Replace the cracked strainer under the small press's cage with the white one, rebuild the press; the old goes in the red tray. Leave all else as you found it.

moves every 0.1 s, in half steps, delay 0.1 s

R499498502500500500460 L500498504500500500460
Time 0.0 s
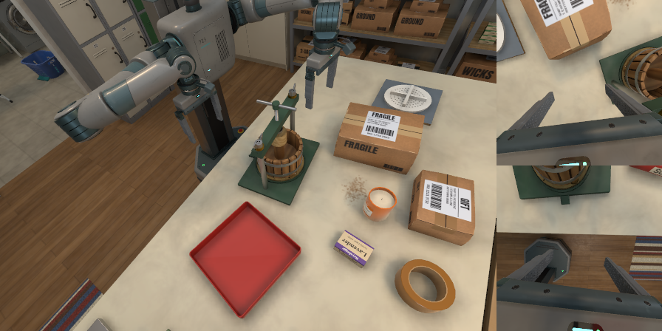C552 R439654415500600500434500424128e361603386 L544648437500600500435500424128e557591521

R501478503500500500460 L499480513500500500460
R506446502500500500460 L498452527500498500460
R519412501500500500460 L498418542500498500460
R535390499500500500460 L497396555500498500463
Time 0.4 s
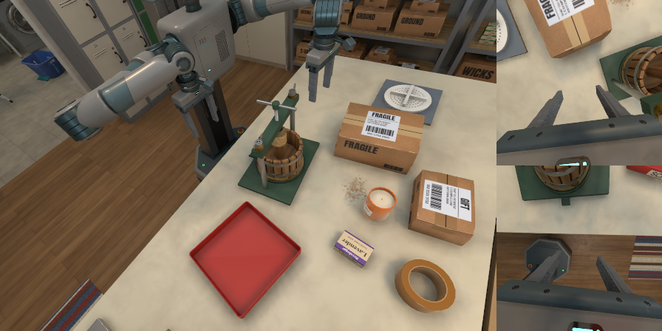C552 R439649415500600500434500424088e362602386 L543644439500600500435500424068e558590522

R557388498500498500460e576438494 L496384561500498500500e500438541
R580398494499498502476e592430497 L498382564e494420547
R598412493e600420504 L496380563500496500500e486412550
R610426491498498499500e604422510 L498380564e478404554
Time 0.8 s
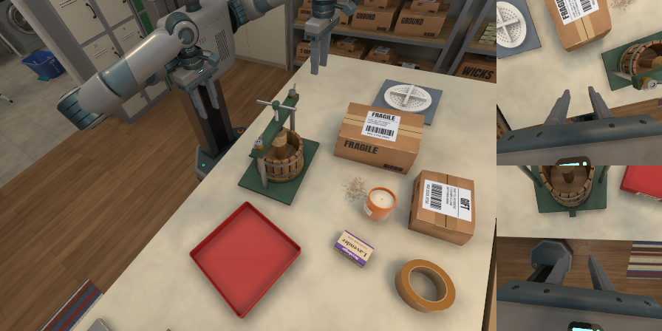C552 R450631414500600501435500424047e373592385 L543625449500600500436500423046e558579529

R617432490e600420520 L495388559e476414548
R619436489e600424524 L496402552499498502500e474426541
R619438489498498499500e601420533 L497430538e480450527
R619440489e605432534 L500462522
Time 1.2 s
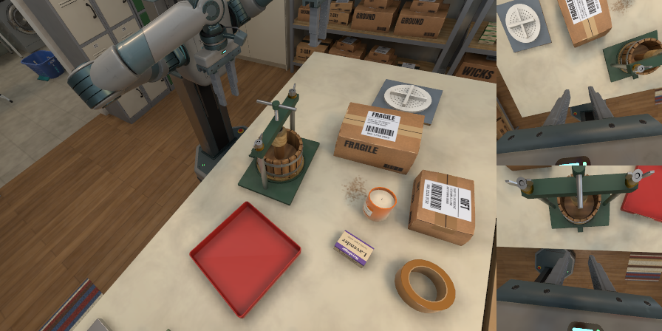C552 R469619411500600501436500423047e390578387 L542606458500600499437500422046e554564539

R619438489e604430543
R620440487e606438548
R620438487e611448552
R619438489499498497500e614450560
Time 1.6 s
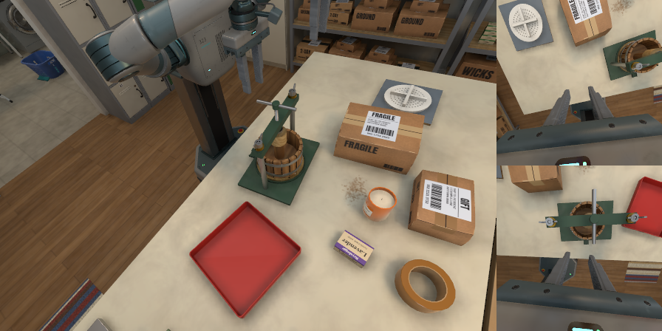C552 R490609409499600501436500423047e408566395 L543603460500600500437499422046e553560541

R619440489e619454568
R620444487e626466571
R604472489496498498500 L498498504
R577514493
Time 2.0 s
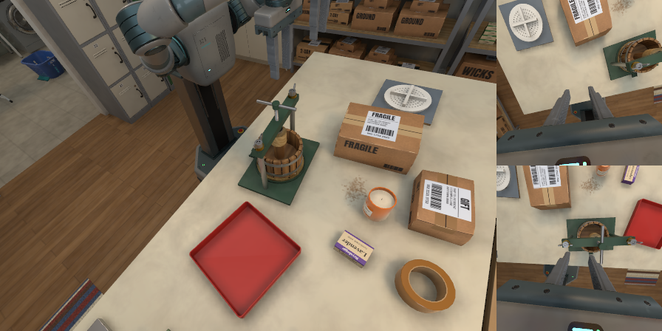C552 R511599407499600501437501422047e428558406 L542603460500600500437499422046e553560541

R544538494
R517530496
hold
hold
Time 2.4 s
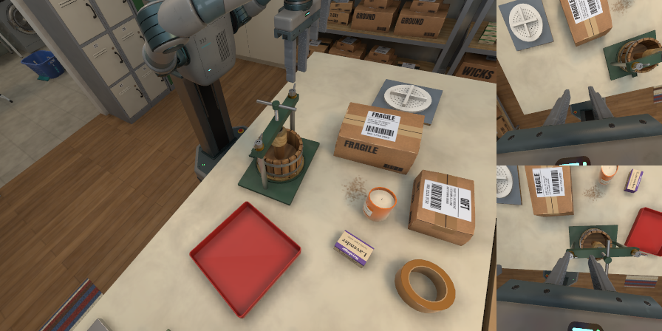C552 R519603406499600500437500422047e437560409 L543603460500600500437499422046e553560541

hold
hold
hold
hold
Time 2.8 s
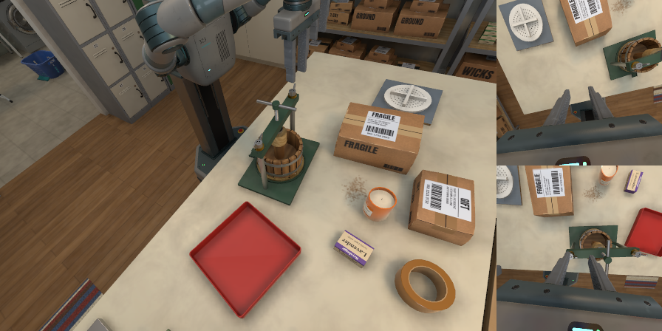C552 R519603406500600500437500422047e437560409 L543603460500600500437499422046e553560541

R497498503 L497498503
L497496503
hold
hold
hold
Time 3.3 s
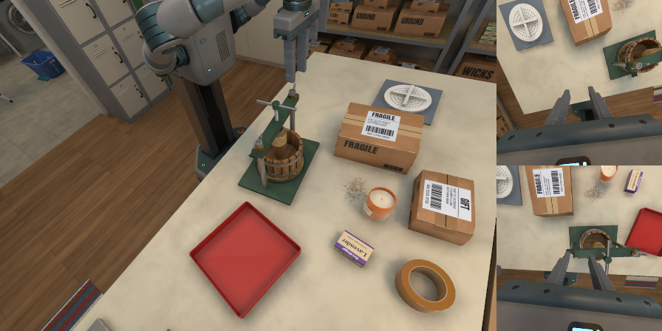C552 R519603406500600500437500422047e437560409 L542603460500600500437499422046e553560541

B500499500
B502491497
B506477492
B510461487
B513450483
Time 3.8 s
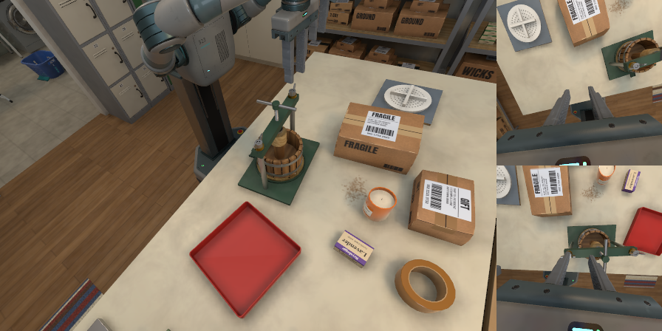C552 R517602403499600499437499423047e434560405 L541603457499600499437498423046e551560536

B514445481
B513445481
B512451483
B509462487
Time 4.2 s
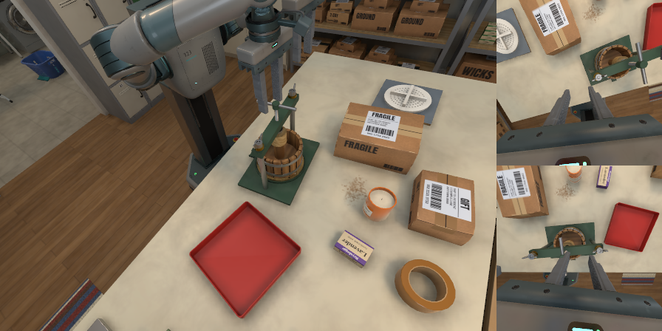C552 R497604374500600500432500426047e416560384 L524603427500600500433500426046e540560509

B506477491
hold
hold
hold
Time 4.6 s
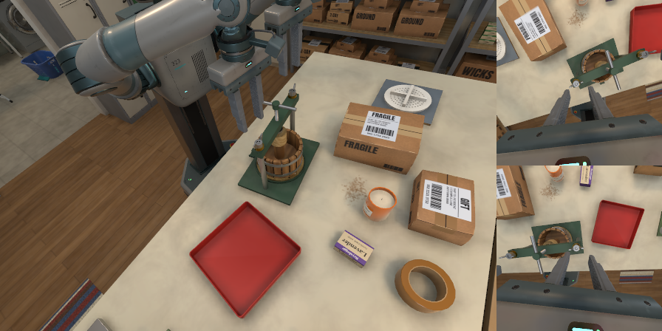C552 R487603363500600500431500428047e407560374 L515603415500600500431500428046e534560496

hold
hold
hold
hold
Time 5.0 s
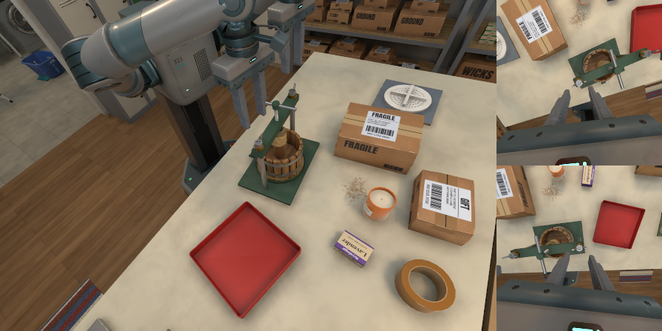C552 R488603364500600500431499428047e407560375 L516603416499600499431499428046e534560496

hold
hold
hold
hold
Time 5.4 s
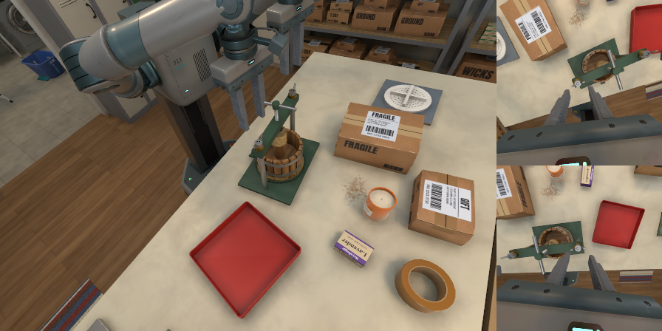C552 R488603364500600500431500428047e407560374 L516603416500600500431499428046e534560496

hold
hold
hold
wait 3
R499498502500538500500 L499498502500536500500e500504494
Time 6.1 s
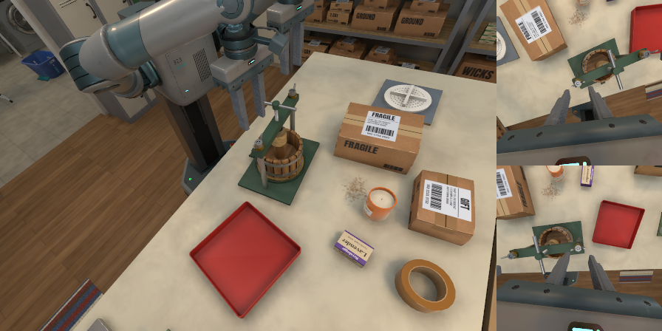C552 R488603364500600500431500428047e407560374 L516603416500600500431499428046e534560496

R498498504500576500500 L499498502500572500500e498500495
R498498504500606500500 L498498504500600500500
R498498504500614500500 L498498504500608500500e497500497
R497498501500614500500 L497498503500610500500e498504495
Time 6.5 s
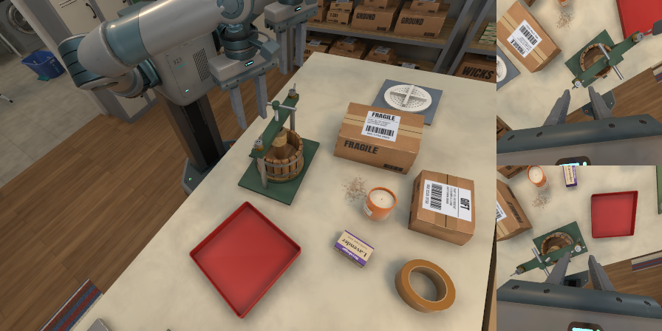C552 R488603364499600500410500456047e406558375 L516603416499600500411499454046e534560495

R499498502500614500500 L499498502500610500500e494496498
R497498503498614499500 L497498501500610500500e498502495
R498502504498610499500 L499502502500602500500
R501522503498578499500 L501524503498572499500
